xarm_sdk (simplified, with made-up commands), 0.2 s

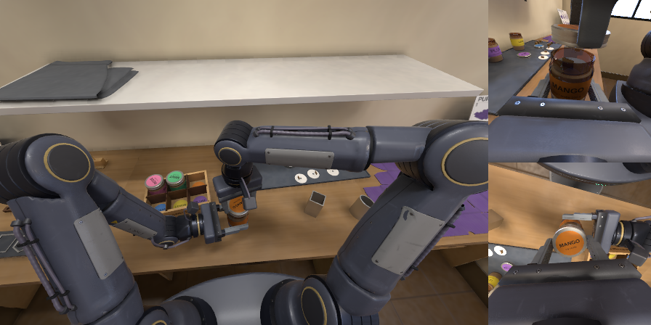R 310 -30 192, 0 0 -100, -26 97 0, 66. L 318 -36 103, 15 -98 -14, -99 -15 0, 66. Base. Head -8 46. Camera 52 -10 635, 68 -9 -73, -13 -99 0
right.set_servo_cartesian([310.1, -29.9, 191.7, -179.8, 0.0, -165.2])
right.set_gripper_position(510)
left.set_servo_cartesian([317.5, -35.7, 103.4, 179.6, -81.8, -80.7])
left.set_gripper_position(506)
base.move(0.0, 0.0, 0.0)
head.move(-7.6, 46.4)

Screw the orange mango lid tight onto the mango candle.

right.set_servo_cartesian([308.8, -28.6, 185.5, -180.1, -0.1, -165.3])
right.set_gripper_position(438)
left.set_servo_cartesian([317.4, -35.6, 104.0, 179.7, -81.9, -80.8])
left.set_gripper_position(429)
base.move(-0.2, -0.1, 0.0)
head.move(-7.5, 46.4)
